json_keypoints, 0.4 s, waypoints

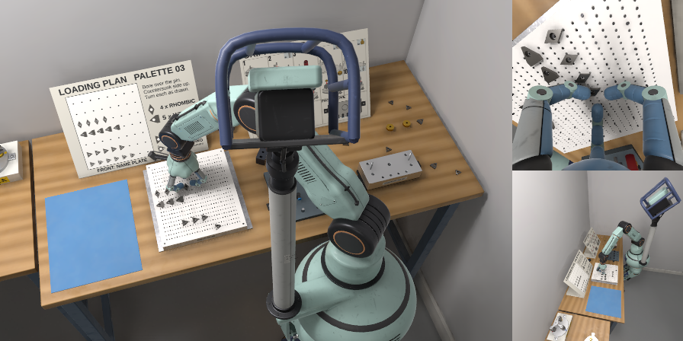R 379 355 39, 0 1 -100, 48 -88 -1, 23, tips 0 -20 132, 17 10 132, -17 9 132. Base. Camera -523 415 1409, 53 -17 -83, -31 -95 -1
{"arm": {"points": [379.1, 353.1, 159.2, 369.1, 373.3, 39.4, 389.8, 335.8, 39.0], "thumb": [0.0, -19.9, 132.3], "index": [16.6, 9.6, 132.2], "middle": [-16.8, 9.3, 132.1]}, "base": [0.0, 0.0, 0.000]}

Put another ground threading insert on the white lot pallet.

{"arm": {"points": [408.3, 317.4, 172.3, 389.4, 332.4, 52.5, 427.6, 305.3, 52.2], "thumb": [0.0, -21.9, 132.3], "index": [19.0, 10.7, 132.3], "middle": [-18.6, 11.0, 132.1]}, "base": [0.1, -0.5, 0.000]}
